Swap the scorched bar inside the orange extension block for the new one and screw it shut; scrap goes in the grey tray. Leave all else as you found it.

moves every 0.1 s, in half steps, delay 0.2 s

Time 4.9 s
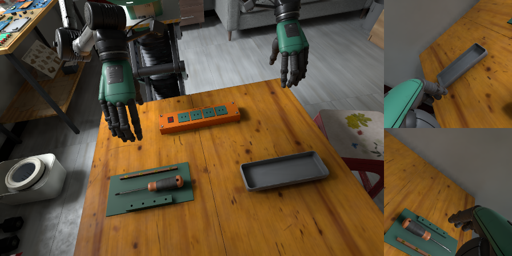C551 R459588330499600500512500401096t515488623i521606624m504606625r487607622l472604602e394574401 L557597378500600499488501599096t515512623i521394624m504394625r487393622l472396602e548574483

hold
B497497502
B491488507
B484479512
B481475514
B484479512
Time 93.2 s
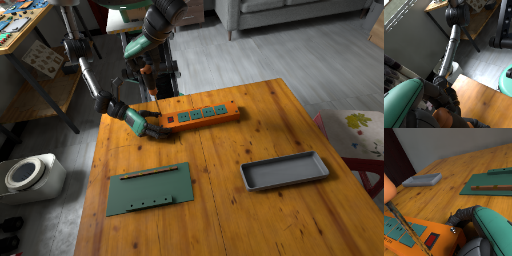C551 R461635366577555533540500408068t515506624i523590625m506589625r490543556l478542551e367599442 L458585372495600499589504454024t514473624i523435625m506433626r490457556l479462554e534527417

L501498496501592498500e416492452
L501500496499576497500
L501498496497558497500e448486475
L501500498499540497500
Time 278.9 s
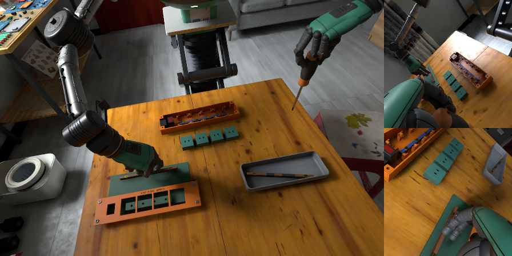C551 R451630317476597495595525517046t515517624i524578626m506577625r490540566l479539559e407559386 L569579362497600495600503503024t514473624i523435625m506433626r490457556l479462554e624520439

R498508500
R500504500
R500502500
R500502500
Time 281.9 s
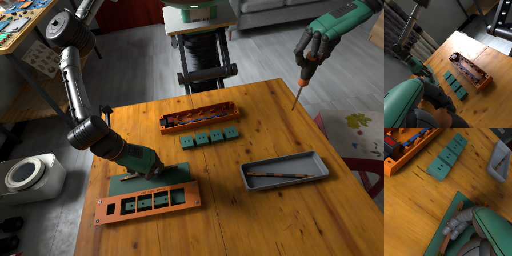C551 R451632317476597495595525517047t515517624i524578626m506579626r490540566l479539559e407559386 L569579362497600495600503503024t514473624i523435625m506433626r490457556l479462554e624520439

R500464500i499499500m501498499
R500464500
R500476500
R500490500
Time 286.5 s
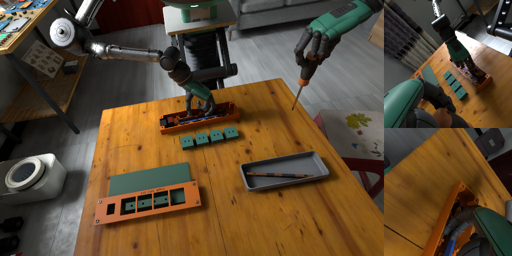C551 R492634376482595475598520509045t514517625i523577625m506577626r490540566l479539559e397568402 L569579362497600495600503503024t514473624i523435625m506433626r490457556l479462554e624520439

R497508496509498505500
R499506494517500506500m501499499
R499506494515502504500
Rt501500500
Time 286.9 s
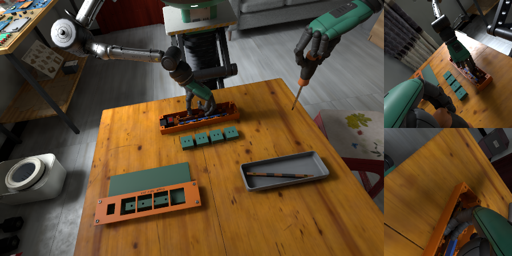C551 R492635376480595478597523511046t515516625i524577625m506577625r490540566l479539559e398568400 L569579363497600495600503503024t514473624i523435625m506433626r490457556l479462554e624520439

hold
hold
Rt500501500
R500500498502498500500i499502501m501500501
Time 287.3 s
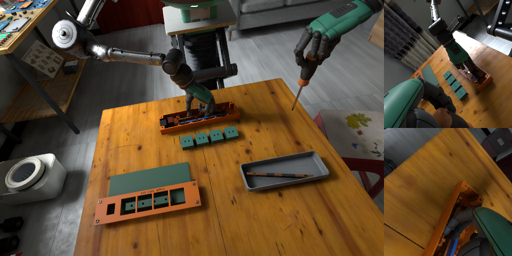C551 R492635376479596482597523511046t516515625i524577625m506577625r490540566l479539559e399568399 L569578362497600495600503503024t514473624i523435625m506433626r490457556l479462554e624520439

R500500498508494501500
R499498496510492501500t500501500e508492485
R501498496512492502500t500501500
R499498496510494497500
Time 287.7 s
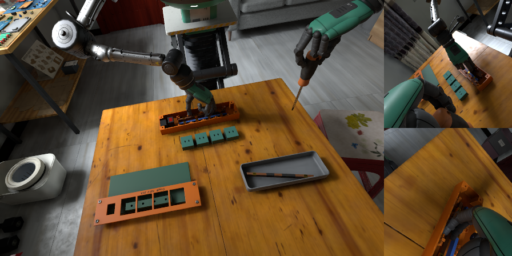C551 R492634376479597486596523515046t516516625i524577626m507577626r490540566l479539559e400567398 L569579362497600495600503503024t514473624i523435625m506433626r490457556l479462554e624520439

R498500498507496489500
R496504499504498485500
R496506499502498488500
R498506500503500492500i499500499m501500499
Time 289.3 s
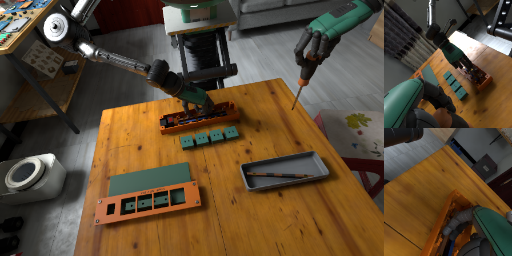C551 R492634375502600494598499521047t515515624i523577625m506577626r490540566l479539559e393564403 L569578362497600495600503503024t514473624i523435625m506433626r490457556l479462554e624520439

hold
Rt500502500
hold
hold
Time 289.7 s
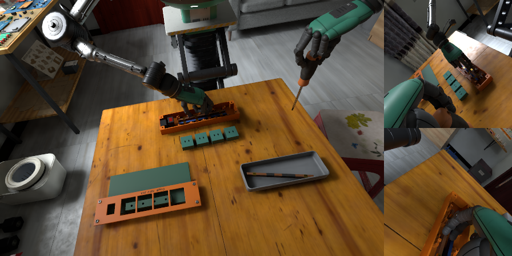C551 R492633375507600495598494521045t515517624i524577625m506577626r490540566l479539559e392564403 L569578362497600495600503503024t514473624i523435625m506433626r490457556l479462554e624520439

hold
R500494502499500504500
R502484502497500508500
R504470503496500515500t500499500
R507462505497500521500
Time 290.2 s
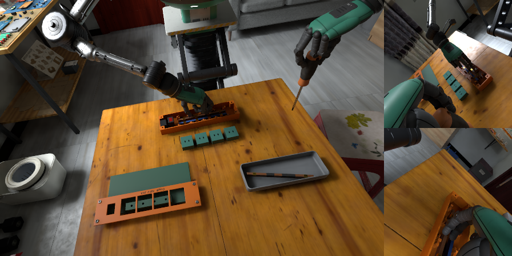C551 R492632375504600495598497521044t515518624i524577625m506577626r490540566l479539559e393563403 L569578362497600495600503503024t514473624i523435625m506433626r490457556l479462554e624520439

R507458505495500525500
R506460503495502523500t500499500
R504474501498502514500
R502490502499500506500
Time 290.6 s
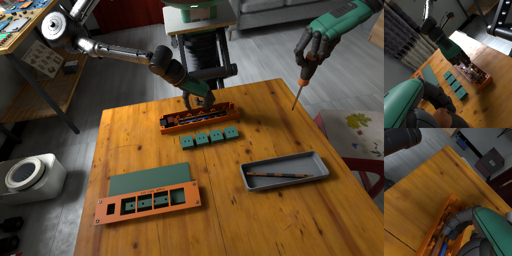C551 R492624376489599491597513520045t515517624i524578625m506577626r490540566l479539559e396562398 L569578362497600495600503503024t514473624i523435625m506433626r490457556l479462554e624520439

hold
hold
hold
hold
Rt500499500i500501500
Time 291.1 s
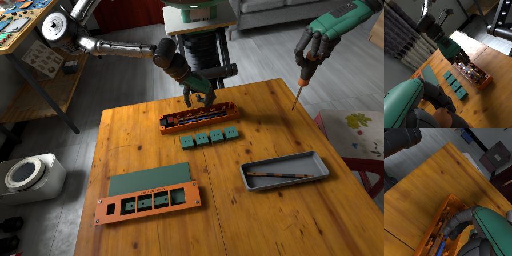C551 R492623376486599491597516520046t515517624i524578625m506577626r490540566l479539559e396563397 L569579362497600495600503503024t514473624i523435625m506433626r490457556l479462554e624520439

Rt500493501i498508502m499490495
Rt500483501i495518501m498477480
Rt500476499i494523498m499471462
Rt501479498i494518497m501479462
Rm501491475
hold
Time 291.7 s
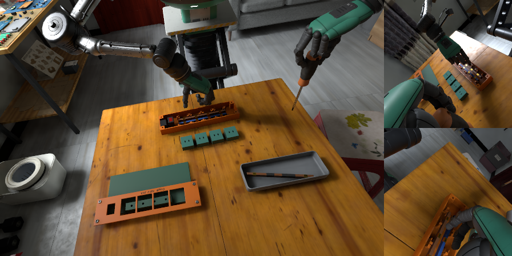C551 R492623376486599491597516520063t515496625i518600625m505548594r490540566l479539559e396563397 L569578362497600495600503503024t514473624i523435625m506433626r490457556l479462554e624520439

Rt500499500m501499494
Rm500500496
R503500496500508500500t500510501i500495501
R511502491500520498500t500513501i500490501
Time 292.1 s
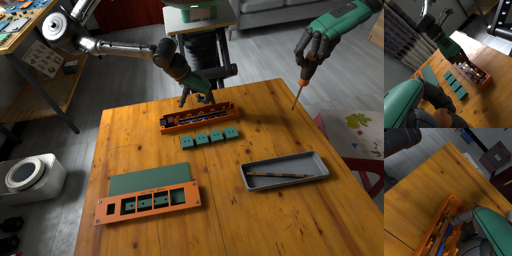C551 R492623376486599491597516520071t515488623i516605624m506543576r490540566l479539559e396563397 L569579362497600495600503503024t514473624i523435625m506433626r490457556l479462554e624520439

R518502484499530496500t500514501i500488501
R522502481499536494500i500487495
R523502479499538494500i500487487
R524502481499538496500t500500497i500489485e512512498
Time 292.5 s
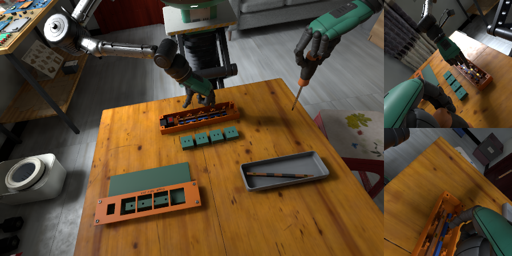C551 R495623374486599493599514505050t515503627i516593625m506543575r490540566l479539559e398565398 L569578362497600495600503503024t514473624i523435625m506433626r490457556l479462554e624520439

R524502481499538496500t500505493i499497493
R522502481497538496500t500510485i500499496
R522504481497538496500t500509493i500498500m500500499r500500499
R522504481497538496500t500503503i501494497m500500497r500500498l500501499
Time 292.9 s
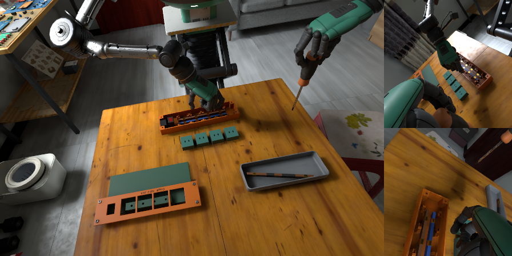C551 R500624369488599496596511475036t516511617i515580611m506543575r490540566l479539559e401568397 L569578362497600495600503503024t514473624i523435625m506433626r490457556l479462554e624520439

R521504479497538494500t499498501i500500499m501500500r501500500l500500501
R521504479499538494500t500500494i500502500m500500501l500500501
R522502481499536496500t500502496i500500501m500500501r501500500l501500500
R522502481497536496500t500499497i500501500r499500500l501500500
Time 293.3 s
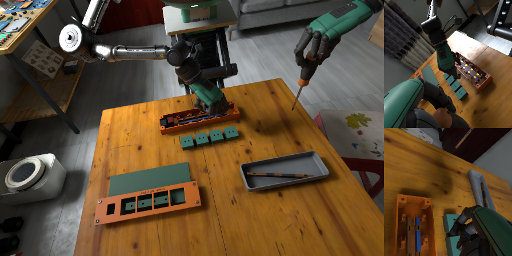C551 R505625365491600498586507450032t516513615i516578609m506543574r490540566l478539560e405573398 L569579362497600495600503503024t514473624i523435625m506433626r490457556l479462554e624520439

R522504481497538496500t499499500i500499499r499500500
R524504481497538496500t500503499i501497498m500500499r500500499l500500499
R524502481497538496500t500500499i500501500m500500501r500500501l499500500
R522504481499538496500t501500497m500500501r500500501l500500501
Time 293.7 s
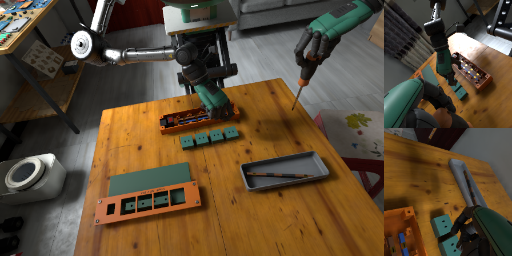C551 R510626361493600500570504429031t515514612i516577608m506543574r490540566l479539559e412579399 L569578362497600495600503503024t514473624i523435625m506433626r490457556l479462554e624520439

R522504481499538496500t500499497l500500501e538522499
R522504481497538496500
R522504481497538496500t500500499
R522504481499538496500
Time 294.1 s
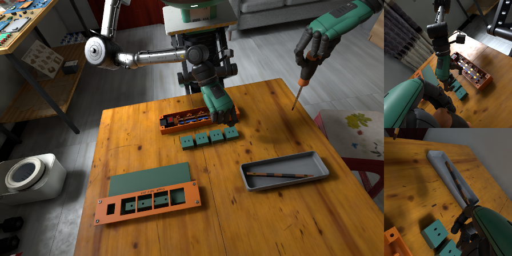C551 R514627357497600500548502413032t516514609i516579609m506543575r490540566l478539560e421584399 L569579362497600495600503503024t514473624i523435625m506433626r490457556l479462554e624520439

R520510481499534496500
R518518484497530496500
R513526488498522498500
R507530495500512500500
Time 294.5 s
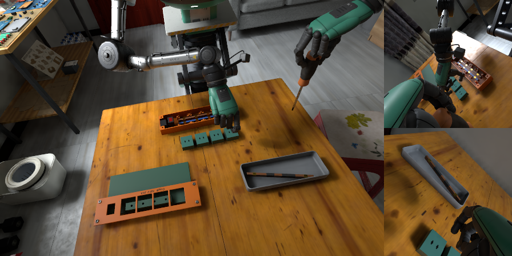C551 R519629353500600500526500403032t516514609i516579609m506543575r490540566l478539560e430587401 L569578362497600495600503503024t514473624i523435625m506433626r490457556l479462554e624520439

R502526498500504500500
hold
hold
hold
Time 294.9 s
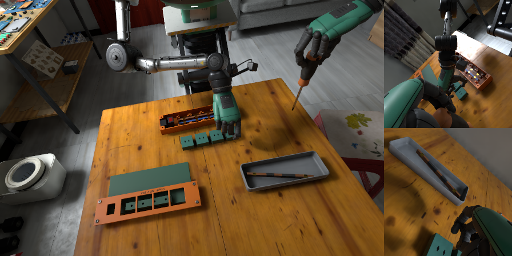C551 R520634352500600500520500402032t516514609i516579609m506543575r490540566l478539560e432589402 L569579362497600495600503503024t514473624i523435625m506433626r490457556l479462554e624520439

hold
R500508500
R498518500
R498524502
R498520500
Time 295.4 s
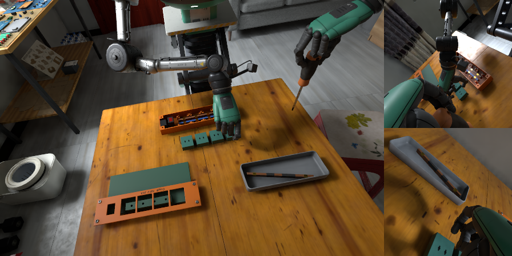C551 R520635352500600500520500402032t516514609i516579609m506543575r490540566l478539560e432589402 L569579362497600495600503503024t514473624i523435625m506433626r490457556l479462554e624520439

R500512500
R500504502500498500500
hold
hold
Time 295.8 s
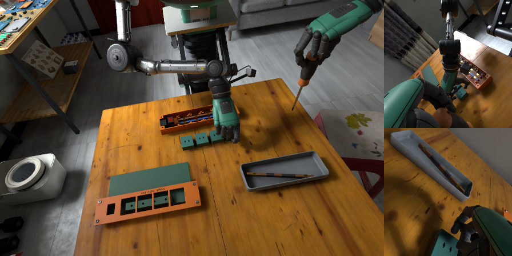C551 R520638352500600500520500402032t516514609i516579609m506543575r490540566l478539560e432590403 L569579362497600495600503503024t514473624i523435625m506433626r490457556l479462554e624520439

R500500500t500503498i500498498
Rt501505498i501496499
Ri501496499
Rt501505499i501495500
Rt500503500i500497500
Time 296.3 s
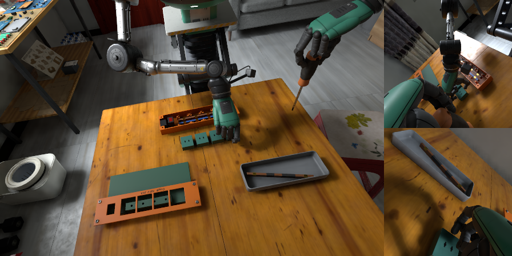C551 R520638352500600500521500402026t516518607i517576608m506543575r490540566l478539560e432590403 L569579362497600495600503503024t514473624i523435625m506433626r490457556l479462554e624520439

Rt500502499i500497499m500500499r500500499l501500499
Rt500505499i501495498m500500497r500500497l501500497
Rt500507498i501492497
R500496500m500500497r500500497l501500497e497496494
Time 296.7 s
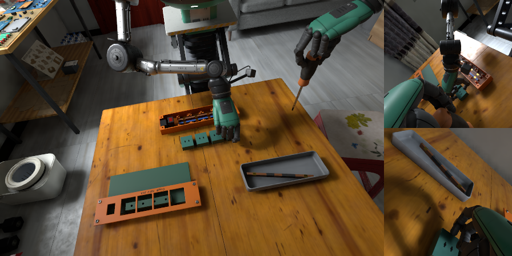C551 R520638352500600500521500402024t516519607i517574608m506544573r490540565l479539559e432590403 L569579362497600495600503503024t514473624i523435625m506433626r490457556l479462554e624520439

R500480500t501508498i501492498m500500497r500500497l501500497e497492490
R500462500m500500497r500500497
R499448504m500500497r500500497l500500498
R494446517500500502500t500508498m500500497r500500497l500500498
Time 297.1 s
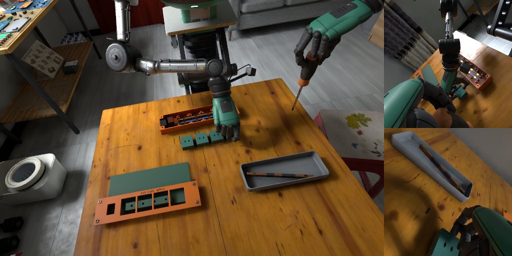C551 R520633352500600500521500402024t517520607i517574607m506544569r490540561l479539555e431588402 L569578362497600495600503503024t514473624i523435625m506433626r490457556l479462554e624520439

R486462544501500504500
R477480574499500508500m500500497r500501498l500501498
R472494590499498508500e473510526
R472498590501498508500e475508523
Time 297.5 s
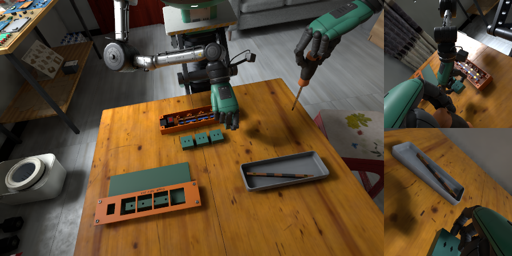C551 R516626363497600499521500402024t517520607i517574607m506544565r490540558l479540552e429589403 L569579362497600495600503503024t514473624i523435625m506433626r490457556l479462554e624520439

R475508574501500508500m500501498r500501499l500501499e481506523
R483516555501500506500e488506520
R490526530501500504500
R496530513r499501499l500501499
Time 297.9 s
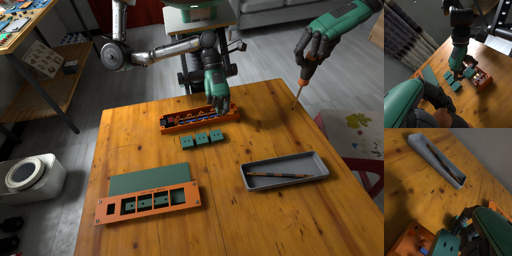C551 R512628376493600499522501402024t517520607i517574607m506545563r490541557l478541551e424590408 L569578362497600495600503503024t514473624i523435625m506433626r490457556l479462554e624520439

R500522502
hold
hold
hold
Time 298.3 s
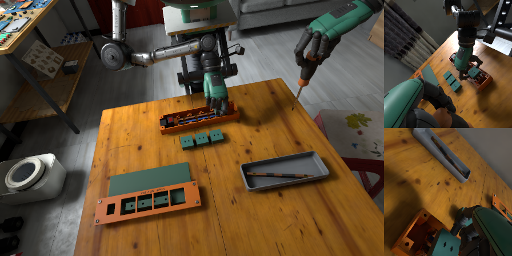C551 R511632377492600500522501402024t517520607i517574607m506545563r490542556l478542550e424591409 L569579362497600495600503503024t514473624i523435625m506433626r490457556l479462554e624520439

R502500498502502498500
R504504497501502496500
R504506497
hold
R500504500
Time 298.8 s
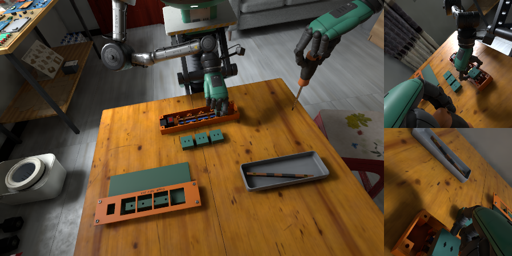C551 R512633377494600500521502402024t517520607i517574607m506545563r490542556l478542550e424591410 L569579362497600495600503503024t514473624i523435625m506433626r490457556l479462554e624520439

R500504500
R502504502
hold
R502500502
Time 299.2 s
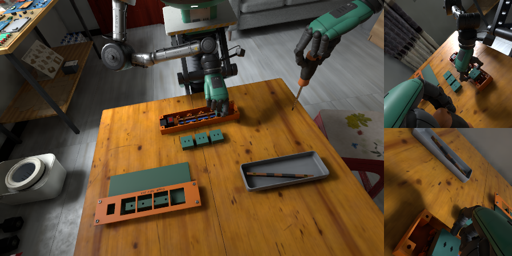C551 R512633376494600500521502402024t516520607i517574607m506545563r490542556l478542550e424591410 L569579362497600495600503503024t514473624i523435625m506433626r490457556l479462554e624520439

R502500502
R502502500501500496500
R500504500501500492500
R498504500503500490500
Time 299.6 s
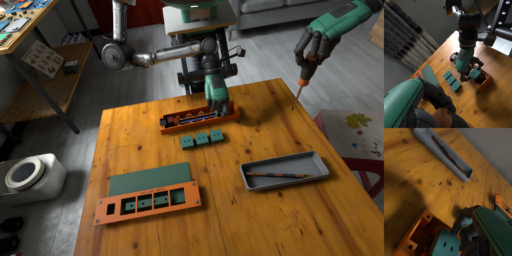C551 R513634377494600500521502402024t516520607i516574607m506545563r490542556l478542550e424591410 L569578362497600495600503503024t514473624i523435625m506433626r490457556l479462554e624520439

R498504500503500490500
hold
R500502500499500496500
hold
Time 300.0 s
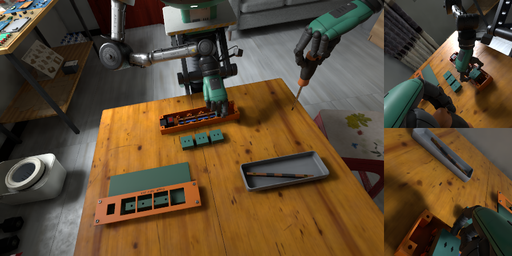C551 R512634377501600502521502402024t516520606i516574607m506545563r490542556l478542550e421591411 L569578362497600495600503503024t514473624i523435625m506433626r490457556l479462554e624520439

hold
Rt501506499i501494499r500501500
Rt500502500i500498500
Rt500499500i500501500r500499500
Rt499499500i500501500r500499500
Rt499498501i500502500
Rt500497501i500502500
Rt500496503i500504501
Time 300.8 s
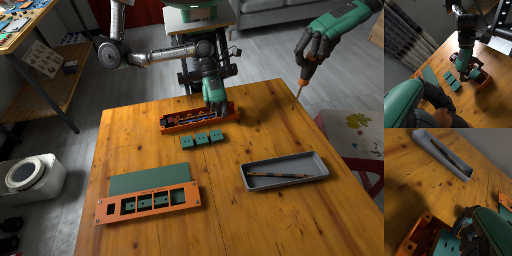C551 R513635377502600502521501402027t515518607i516575607m506545563r490542556l478542550e420591412 L569578362497600495600503503024t514473624i523435625m506433626r490457556l479462554e624520439

Rt500495503i499504501
Ri499505501
Rt500494503i499506501
R498500500t500494502
R498488502500500502500i499504500
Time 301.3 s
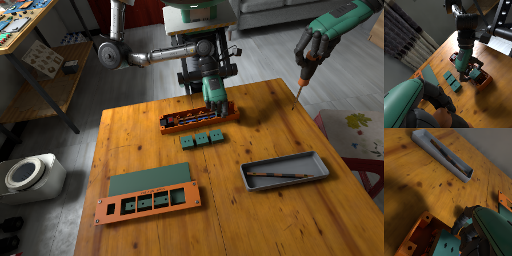C551 R513634376502600502521501402030t515516609i516578608m506545563r490542556l478542550e421591411 L569578362497600495600503503024t514473624i523435625m506433626r490457556l479462554e624520439

R496472501498500502500t500494501
R493462481t500498500i500500501m500500502r500500501l500499501
R490466457498500502500t500502498i500498501m500499506r500498503l500499503
R486480427t500503498m500500506r500499506l501497504e498480466
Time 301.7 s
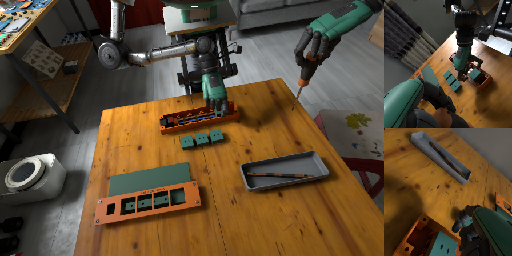C551 R512630375502600501521501402037t515511610i515582608m506545563r490542556l478542551e421590410 L569578362497600495600503503024t514473624i523435625m506433626r490457556l479462554e624520439

R484494407498500502500m500500506r500499504l501498505e495478464
R481502400i500499500m500500505e496478468
R482508408498502500500m500499504r500500502e499484474
R486524439l500500502
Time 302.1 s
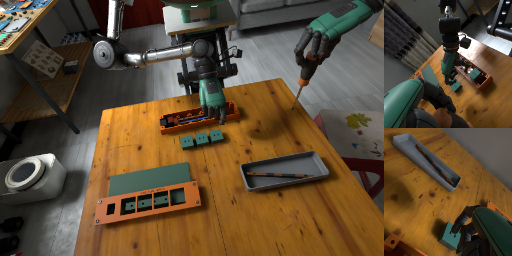C551 R509628358500600501521501402033t515514608i515580609m506544571r490540562l479539556e420586404 L569579362497600495600503503024t514473624i523435625m506433626r490457556l479462554e624520439

R492538471m500500501r500500502
R499530492m500500501r500500502l501500502
Rr500500502
R500500502r500500502l500500501
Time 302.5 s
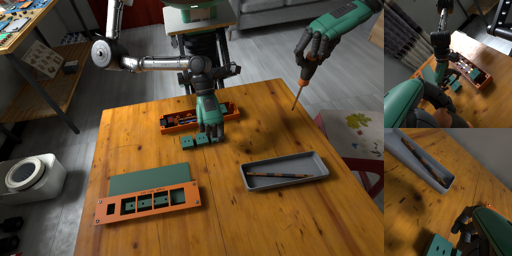C551 R507633350500600500520500402032t515514608i516579609m506543574r490540564l479539558e421586402 L569579362497600495600503503024t514473624i523435625m506433626r490457556l479462554e624520439

hold
hold
hold
R500508502500498500500
R498518502
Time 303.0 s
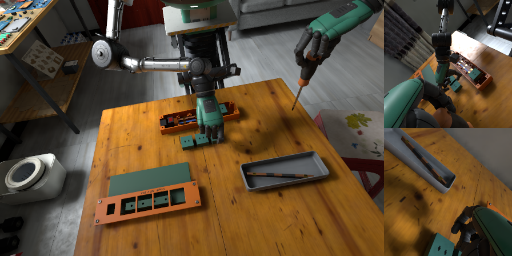C551 R507634350500600500520500402032t515514608i516579609m506543574r490540566l478539559e420586403 L569578362497600495600503503024t514473624i523435625m506433626r490457556l479462554e624520439

R496524501500498500500
R498520500
R498512500500498500500
hold
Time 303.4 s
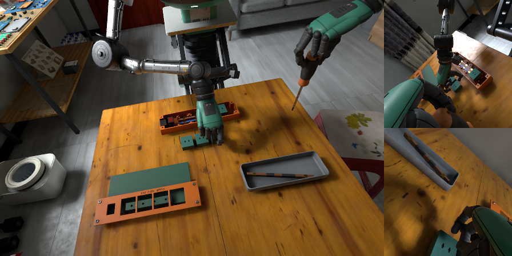C551 R507638350500600500521500402032t515514608i516579609m506543574r490540566l478539559e420586404 L569579362497600495600503503024t514473624i523435625m506433626r490457556l479462554e624520439

R500500500
hold
Rt501503498i501497498
Rt501505498i501495499
hold
Rt501505499i501495500
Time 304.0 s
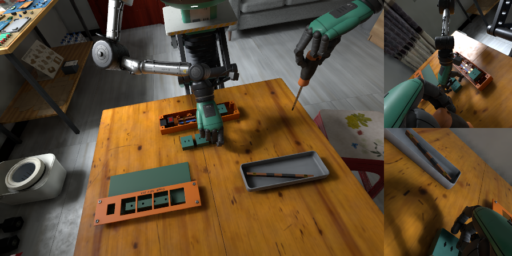C551 R507638350500600500522500402027t516518607i516576608m506543574r490540566l478539559e420586404 L569579362497600495600503503024t514473624i523435625m506433626r490457556l479462554e624520439

Rt501503500i500499500
Rt500502500i500497499m500500499
Rt500505499i501494498m500500497r500500497l501501498
Rt500507498i501492497
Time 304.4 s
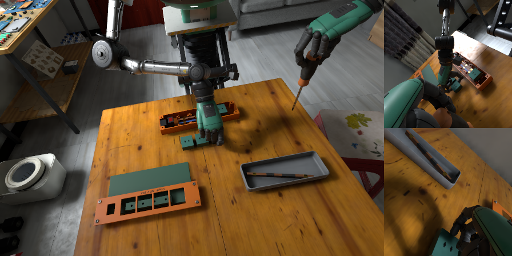C551 R507638350500600500522500402024t516519607i516574608m506543574r490540566l478539559e420586404 L569579362497600495600503503024t514473624i523435625m506433626r490457556l479462554e624520439

R500496500m500500497r500500497l501501497
R500480500t500508498i501492498m500500497r500500497
R500462500m500500497l500500498
R499448504m500500497r500500497l500500498
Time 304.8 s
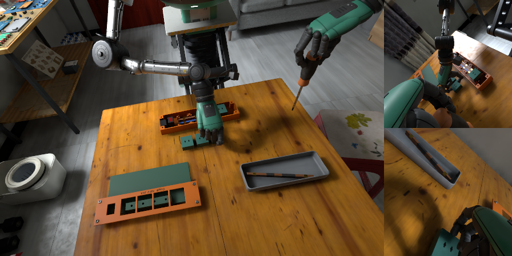C551 R507636350500600500522500402024t516519607i516573607m506543569r490540562l479540556e420586404 L569579362497600495600503503024t514473624i523435625m506433626r490457556l479462554e624520439

R496446513t501508498m500500497l500500498
R489460542501500504500m500500497r500501497l500501498e486494502
R483478571499502506500e480500515
R480492591499502508500m500501497r500501498l500501498e479506525
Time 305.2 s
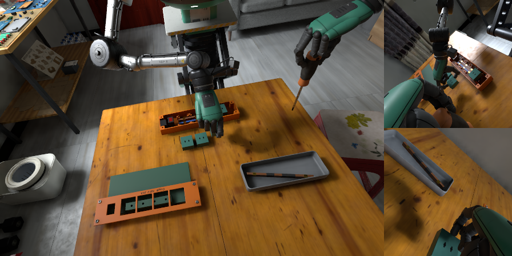C551 R505627355499600500522500402024t516519607i517573608m506543566r490541558l478541553e418585403 L569579362497600495600503503024t514473624i523435625m506433626r490457556l479462554e624520439

R480498593501500508500e482508529
R484508577501500508500e487508526
R487518556m500501499r499501499l500501499
R492528531501500504500
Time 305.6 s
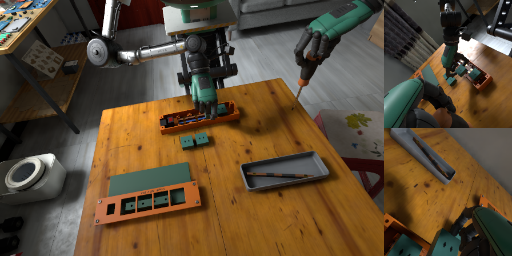C551 R502626371495600499521500402024t516519607i517573608m506544563r490541557l478541552e414586408 L569578362497600495600503503024t514473624i523435625m506433626r490457556l479462554e624520439

R498530512
R500520502r500501499
R500508500
hold
